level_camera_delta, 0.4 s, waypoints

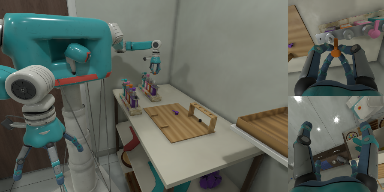R -227 328 308, 0 100 0, 75 0 66, 126, tips 0 -73 123, 72 0 123, 0 72 123, -72 0 123. L 100 319 1229, 0 100 -1, -81 1 58, 19, tips 0 16 123, 16 0 123, 0 -16 123, -16 0 123. Base. Camera 542, 2 40 92, 100 -4 0

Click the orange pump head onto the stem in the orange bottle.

R500500500t500500500i500500500m500500500r500500500 L480523544501481500485t500486492i478500487m500522487r522500487 B500500500
